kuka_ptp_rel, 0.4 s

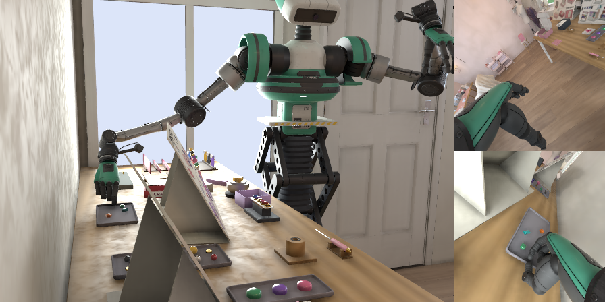R joints -5 44 50 44 69 -67 -77, 245 -716 6, 0 0 -100, 100 3 0, 1, tips 17 34 106, 19 56 108, 6 45 63, -10 42 56, -22 42 51. L joints 55 59 -18 123 65 -106 38, 434 275 439, 0 0 -100, -100 0 0, 96, tips 15 12 123, 21 -106 124, 4 -106 125, -13 -107 122, -28 -104 102. Torso joints 341. Base. Camera 1620 -643 391, -97 21 -15, 21 98 1

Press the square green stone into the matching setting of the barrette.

R: PTP_REL {A1 -4.42, A2 -2.89, A3 -1.38, A4 10.67, A5 -1.43, A6 3.33, A7 12.47}
R: GRIP(8.5)
R: SET_thumb({thumb_x 0.0, thumb_y -2.3, thumb_z 0.9})
R: SET_index({index_x -0.7, index_y 5.9, index_z -0.3})
R: SET_middle({middle_x 0.1, middle_y -2.1, middle_z 8.4})
R: SET_ring({ring_x 0.1, ring_y -2.1, ring_z 7.3})
R: SET_little({little_x 0.9, little_y -2.0, little_z 4.2})
L: PTP_REL {A1 0.32, A2 -0.17, A3 -0.17, A4 -0.09, A5 -0.05, A6 -0.19, A7 0.02}
